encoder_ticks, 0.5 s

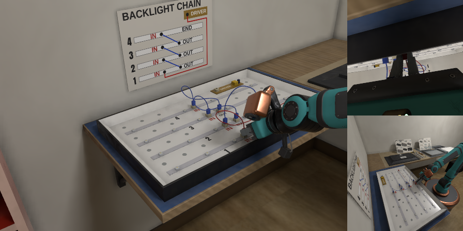R joints 28 -18 138 25 8 -27, 539 -239 48, 73 -32 -60, 41 91 0, 12. Camera 276 534 554, 49 -72 -48, -84 -53 -7
2365,1843,3620,2330,2134,1742,12

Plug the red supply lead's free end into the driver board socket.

2365,1845,3614,2293,2149,1780,27
